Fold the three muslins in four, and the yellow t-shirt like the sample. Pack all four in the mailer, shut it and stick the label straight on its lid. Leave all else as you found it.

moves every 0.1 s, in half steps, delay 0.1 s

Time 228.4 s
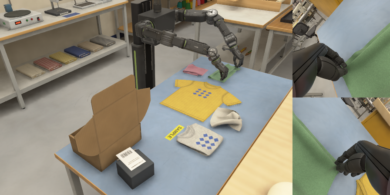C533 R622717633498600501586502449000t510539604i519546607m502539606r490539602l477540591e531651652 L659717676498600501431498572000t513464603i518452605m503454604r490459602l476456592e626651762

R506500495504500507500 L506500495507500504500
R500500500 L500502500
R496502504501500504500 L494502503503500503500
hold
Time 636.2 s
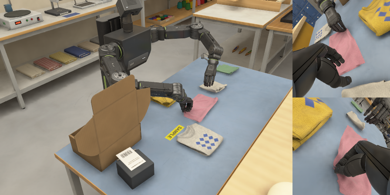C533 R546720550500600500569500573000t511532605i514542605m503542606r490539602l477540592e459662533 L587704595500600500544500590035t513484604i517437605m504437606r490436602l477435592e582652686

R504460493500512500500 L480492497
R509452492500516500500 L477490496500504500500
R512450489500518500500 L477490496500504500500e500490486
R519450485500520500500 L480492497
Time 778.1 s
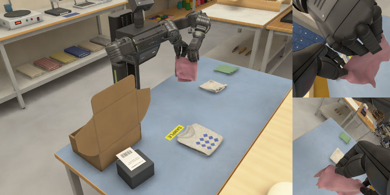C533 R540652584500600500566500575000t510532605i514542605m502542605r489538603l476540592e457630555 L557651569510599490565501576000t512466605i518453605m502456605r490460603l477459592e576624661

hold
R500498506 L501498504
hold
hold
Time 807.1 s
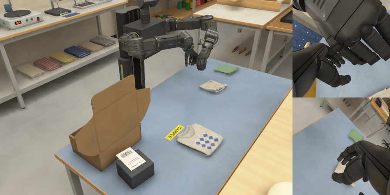C533 R560680616491599489564514575029t512518604i518560605m503560605r490560602l477562591e481632578 L577680601505599485565509576028t513481604i517441605m503440605r489440602l477438592e602642698

R507510499501500499500t500497500i500503500m500503500r500504500l500504500 L507510499501500501500t500503500i500496500m500496500r500497500l500497500
R517522492m500503500l500503500 L517522492504500504500
R529536487504500496500 L529536487507502504500m500498500
R537548481506502495500 L539546483510502507500r500499500
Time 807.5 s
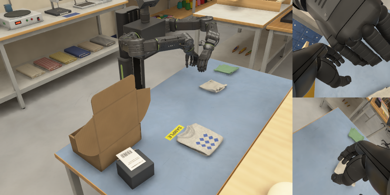C533 R562683615492599490564513575034t512516604i518563605m503563605r489564602l477565591e482633578 L579683600503599486565508576034t513484604i517437605m503437605r489437602l477435592e602643697

R543558482507502493500 L543558482512502507500
R547566480507502493500 L547564480514502509500
R549570482507500493500e537546504 L549570482511502506500
R549572485506500492500 L549572485510500502500
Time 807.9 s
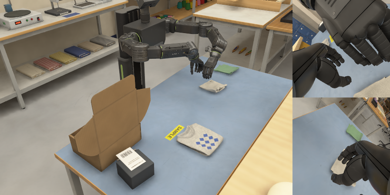C533 R570693611495600495565507575035t512516604i518563605m503563605r489564602l477565591e487640577 L587693597498600494566506575035t513484604i517437605m503437605r489437602l477435592e599651690

R546568487504500493500 L546568487507500496500
R538562491504500493500 L538562491506500495500
R531552495 L531550495
R523540498503500494500 L523540498503500494500
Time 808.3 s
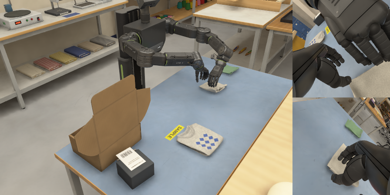C533 R579706609498600499565502576035t512516604i518563605m503563605r489564602l477565591e493649578 L595706594498600499566502575035t513484604i517437605m503437605r489437602l477435592e594658682

R514524500 L514522500
hold
hold
hold
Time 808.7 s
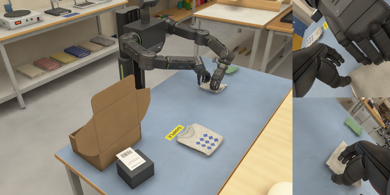C533 R581710609500600500565500576035t512516604i518563605m503563605r489564602l477565591e496653579 L598710594500600500566500575035t513484604i517437605m503437605r489437602l477435592e591660679

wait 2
R500504503 L497504503
R500510503 L498510504
R501518504 L498518504
R503522503500502500500 L500522506499498501500
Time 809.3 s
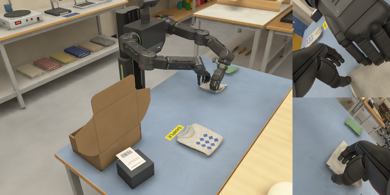C533 R581711609500600500565500576035t512516604i518563605m503563605r489564602l477565591e496654579 L598711594500600500566500575035t513484604i517437605m503437605r489437602l477435592e591661679

R503526503 L498526504
R501526504e510510505 L500526506
R501522504 L498522504
R500516503 L498516504
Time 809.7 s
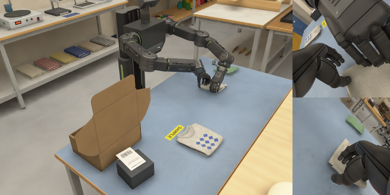C533 R582716609500600500566500575035t512516604i518563605m503563605r489564602l477565591e497656580 L598716594499600500565501576035t513484604i517437605m503437605r489437602l477435592e590664679

R500510503 L498510504
hold
hold
hold
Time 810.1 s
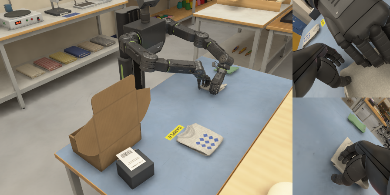C533 R582718609500600500566500575035t512516604i518563605m503563605r489564602l477565591e497657580 L598718594500600500565501576035t513484604i517437605m503437605r489437602l477435592e590665679

hold
hold
L498498504
L497498506
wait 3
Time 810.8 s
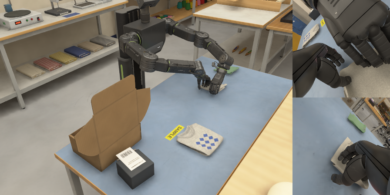C533 R582718609500600500566500575035t512516604i518563605m503563605r489564602l477565591e497657580 L598718594500600500565500576035t513484604i517437605m503437605r489437602l477435592e590665680

R499500501
R499504501 L498502504
R499506501 L498504504
R499508501 L497506503
R499508501 L497506503
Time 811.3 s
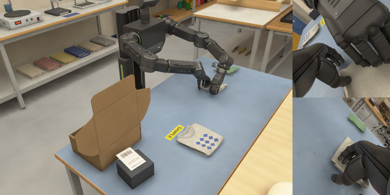C533 R582719609500600500566500575035t512516604i518563605m503563605r489564602l477565591e497657580 L598719595500600500565501576035t513484604i517437605m503437605r489437602l477435592e590665680

R498506504 L497506503
R500506503 L500506503
R499506501 L500506503t500501500
R499506501 L500506503
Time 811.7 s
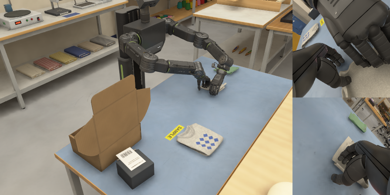C533 R582720609501600500566499575034t512516604i518562605m503562605r489564602l477565591e497658580 L598720594500600500565500576035t513484604i517437605m503437605r489437602l477435592e590666679

R499506501500500503500i500501501m500501501
L500506503t500501501
Ri500502501m501502501
hold
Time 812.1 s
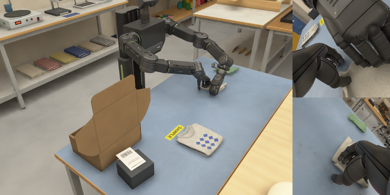C533 R582720609500600501566499575034t512515604i518562605m503562605r489564602l477565591e498658580 L598720594500600500565500576035t512484604i517437605m503437605r489437602l477435592e589666679

hold
Rt500502500i500498500m500498500r500497500l500496500 Lt500498500i500502500m500503500r500503500l500503500
R500506503t500505500i500495500m500495500r500495500l500494500 L501506504t500495500i500504500m500505500r500505500l500505500
R503506506i500495500r500495500l500494500 L504506507500500500500i500504500m500505500l500505500
R503506506i500495500m500495500r500494500l500495500 L504506507i500504500m500505500r500505500l500505500
R503506506t500503500i500495500m500495500r500494500l500495500 L503506509t500496500i500504500m500505500r500505500l500505500
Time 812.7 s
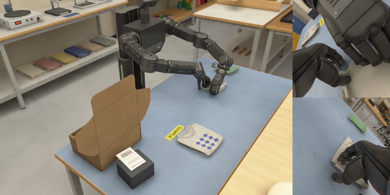C533 R583720610500600501566499575027t512519604i517559605m504559605r490559602l477560591e498658581 L599720595500600500565500576028t512482605i517440605m503441605r489441602l477439592e590666679

R503504506t500503500i500495500m500495500r500494500l500495500 L503504509t500496500i500504500m500505500r500505500l500505500
R504504504t500503500i500495500m500495500r500494500l500495500 L504504510t500496500i500504500m500505500r500505500l500505500
R504504504t500503500i500495500m500495500r500494500l500495500 L505504509t500496500i500504500m500505500r500505500l500505500
R503504506t500504500i500495500m500495500r500494500l500495500 L504504507t500497500i500504500m500505500r500505500l500505500
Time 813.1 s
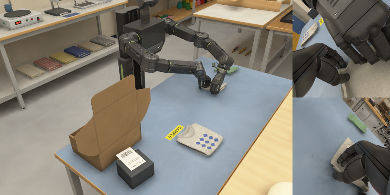C533 R583720611500600501566500575018t512522604i517553605m503553605r489552602l477554592e499658581 L599720596501600500565499576018t512476604i517445605m503447605r489447602l476446592e591666680

R503506506t500504500i500495500m500495500r500494500l500495500 L504504507t500497500i500504500m500505500r500505500l500505500
R503506506t500504500i500495500m500495500r500494500l500495500 L504504507t500497500i500504500m500505500r500505500l500505500
R503506506t500504500i500495500m500495500r500494499l501495500 L505504509i500505500m500506499r500505500l501505500
R503506506t500504500i500495500m500495500r500494499l501495500 L504506510t500497500i500505500m500506499r500505500l501505500
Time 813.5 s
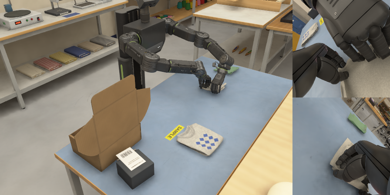C533 R584720612500600501566500575009t513526604i517548605m503548605r489545603l476547592e500658582 L600720597500600500565500576008t513472604i517450605m503453606r489453602l476452592e591666681

R501506504500500500500t500505500i500495500m500495500l500495500 Li500505500m500506500r500505500l500505500
Rt500501500i500495499m500494500l500496500 Lt500498501i500506500m500506500r500505500l500505500
Ri500494498m500494499 Lt500497500i500507499m500506499r500504500
R500506500t500508498i500497499m500498499 Lt500495500i500508498
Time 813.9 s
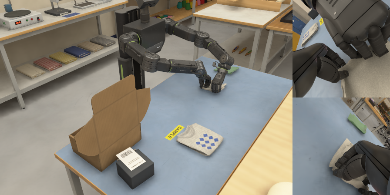C533 R585719613500600501566500575004t513526605i517543606m503543606r489539602l477541592e501658582 L601720597500600500565500576003t512471604i518454606m503457607r489459602l476458592e592666682

Rt501517495i500495498m501497497 Lt500497499i500504499
Rt502523492i499492496m501496497 Lt501489497i499508497m501506497
Rt502523492i499490496 L503508503t502482493i499512495m501508496
Rt502521492 Lt502478491i498514494m501509495
